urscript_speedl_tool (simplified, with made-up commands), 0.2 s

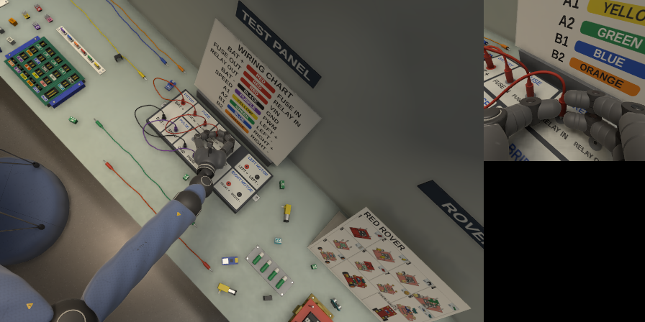R 94 1214 482, 22 44 87, 98 -9 -20, 3, tips 0 -16 160, 15 9 160, -15 10 161. Base. Camera 1277, 14 94 30, 99 -15 0

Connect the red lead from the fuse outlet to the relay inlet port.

speedl(in_tool([-0.026, -0.001, 0.000, 0.03, -0.36, 0.00]), a=5)
rq_move(255)
set_thumb([0.000, 0.000, 0.000])
set_index([0.000, 0.000, 0.000])
set_middle([0.000, 0.000, 0.000])
set_base([0.000, 0.000, 0.00])
